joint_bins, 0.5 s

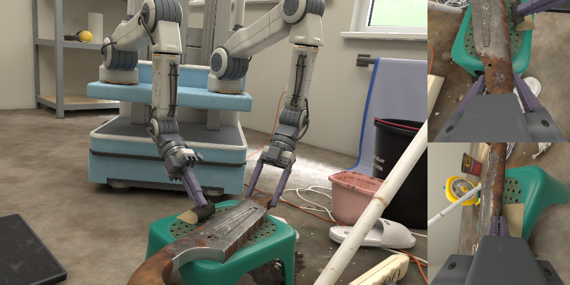R joints -34 65 113 -2 -55 77, 744 134 177, 68 49 -54, -29 -49 -82, 2. L joints 36 54 128 -68 -36 -3, 645 289 163, 47 -33 -82, -55 -84 2, 62. Torso joints 92. Camera 1496 141 512, -97 1 -24, -1 100 9

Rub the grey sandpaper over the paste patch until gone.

128 128 128 128 128 128 50 129 128 127 125 128 130 255 128
